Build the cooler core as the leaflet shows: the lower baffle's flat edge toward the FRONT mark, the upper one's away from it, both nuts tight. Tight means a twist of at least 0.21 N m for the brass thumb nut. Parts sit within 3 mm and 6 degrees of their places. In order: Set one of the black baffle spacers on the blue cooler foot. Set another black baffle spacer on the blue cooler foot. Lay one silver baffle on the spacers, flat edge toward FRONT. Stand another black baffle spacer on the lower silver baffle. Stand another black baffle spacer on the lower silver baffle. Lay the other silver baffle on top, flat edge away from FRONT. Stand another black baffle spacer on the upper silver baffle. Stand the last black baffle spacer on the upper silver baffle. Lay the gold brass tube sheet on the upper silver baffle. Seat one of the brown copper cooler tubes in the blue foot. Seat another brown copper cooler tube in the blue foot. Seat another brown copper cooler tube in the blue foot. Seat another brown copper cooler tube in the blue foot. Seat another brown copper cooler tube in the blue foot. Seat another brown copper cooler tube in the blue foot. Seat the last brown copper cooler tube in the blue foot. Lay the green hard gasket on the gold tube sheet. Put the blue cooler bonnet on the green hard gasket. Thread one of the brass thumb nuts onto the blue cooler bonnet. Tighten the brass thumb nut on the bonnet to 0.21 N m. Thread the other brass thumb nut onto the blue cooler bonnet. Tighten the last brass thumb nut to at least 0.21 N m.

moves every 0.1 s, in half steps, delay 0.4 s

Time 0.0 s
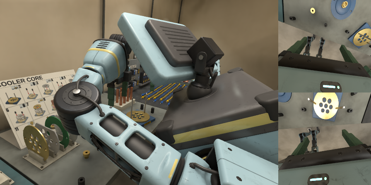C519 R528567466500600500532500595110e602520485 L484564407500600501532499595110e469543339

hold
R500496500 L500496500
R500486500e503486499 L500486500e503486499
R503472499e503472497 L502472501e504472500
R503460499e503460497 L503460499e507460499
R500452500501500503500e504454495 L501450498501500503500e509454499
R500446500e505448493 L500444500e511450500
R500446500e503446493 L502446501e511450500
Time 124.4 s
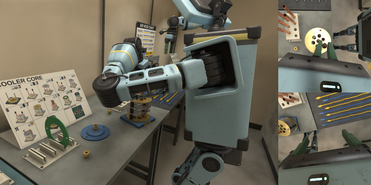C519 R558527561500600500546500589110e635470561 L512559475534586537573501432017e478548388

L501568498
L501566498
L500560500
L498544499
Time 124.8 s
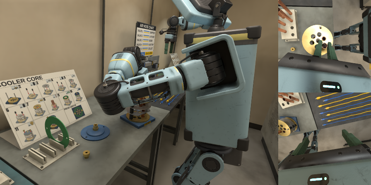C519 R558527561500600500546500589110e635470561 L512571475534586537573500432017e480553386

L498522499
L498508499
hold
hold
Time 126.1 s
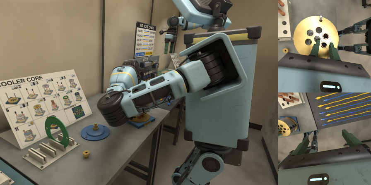C519 R558527561500600500546500589110e635470561 L512586475534586537573501432030e484562381

L470442572500488500500
L462458586500484500500
L459474595500482500500
L457486599500482500500
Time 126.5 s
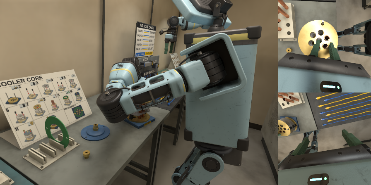C519 R558527561500600500546500589110e635470561 L511580478533586538575501434030e483559385

L457500599500482500500
L457510599501480503500
L459526595501480503500
L461540590502482501500
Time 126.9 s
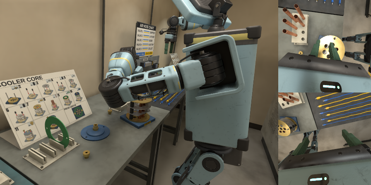C519 R558527561500600500546500589110e635470561 L503570496529586541582500442030e481552402

L468558578502486501500
L476568564502488501500
L489558543
L498538525
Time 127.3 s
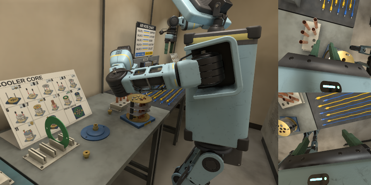C519 R558527561500600500546500589110e635470561 L494572517524586544589499454030e485548419

L500520511
hold
hold
hold
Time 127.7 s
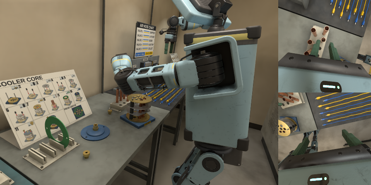C519 R558527561500600500546500589110e635470561 L489584531521586546592498461030e492550431

L501514507497500501500
L505524515
L507526516499500502500
L504522512
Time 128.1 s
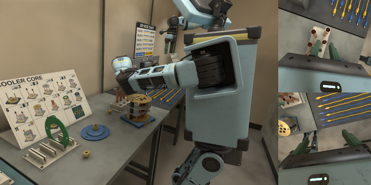C519 R558527561500600500546500589110e635470561 L489587532520586547592499462030e493550432

L502512505
Le497494501
L500500500
hold
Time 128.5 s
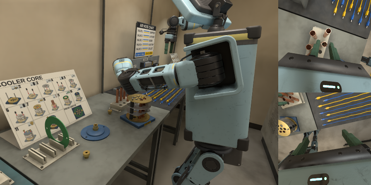C519 R558527561500600500546500589110e635470561 L490591535520587546592500461030e495551434

L500502500498500499479
hold
hold
hold
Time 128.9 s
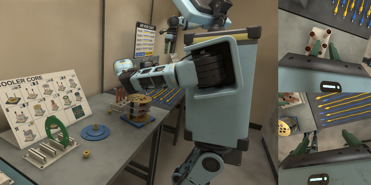C519 R558527561500600500546500589110e635470561 L490592535519587546592500462030e496550435

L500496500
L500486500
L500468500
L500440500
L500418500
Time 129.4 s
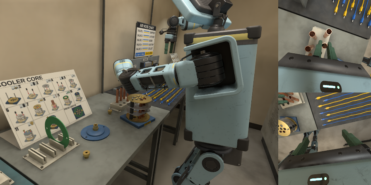C519 R558527561500600500546500589110e635470561 L490592535519587545592499462017e496550435

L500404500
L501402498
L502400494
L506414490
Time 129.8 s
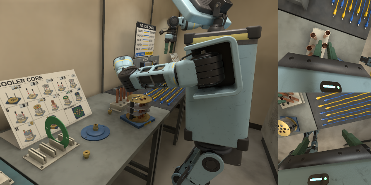C519 R558527561500600500546500589110e635470561 L490585535519587545592500462019e495547435

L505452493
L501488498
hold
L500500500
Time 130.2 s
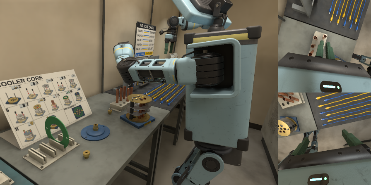C519 R558527561500600500546500589110e635470561 L490564535519587545592500462009e493537437

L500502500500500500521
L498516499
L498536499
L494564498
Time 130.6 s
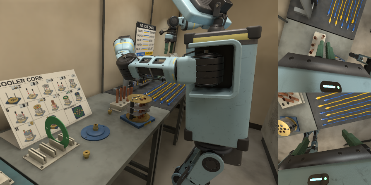C519 R558527561500600500546500589110e635470561 L491558534519587545592499461009e492534437

L495584496
L493596495
L495590496502498501500
L497570497
